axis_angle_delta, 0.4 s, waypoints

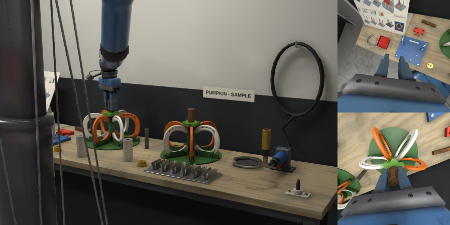R 563 82 155, 2 -1 -100, 45 89 0, 27. L 372 417 320, 46 32 -83, 4 -94 -34, 28. Base. Camera -1178 -846 544, 91 35 -21, 36 -93 -1

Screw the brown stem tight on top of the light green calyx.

right position: 0.0 0.0 0.0; rotation: 0.04 0.00 -1.00 41.2; gripper: 0.0
left position: 0.0 0.0 0.0
base: 0.0 0.0 0.0
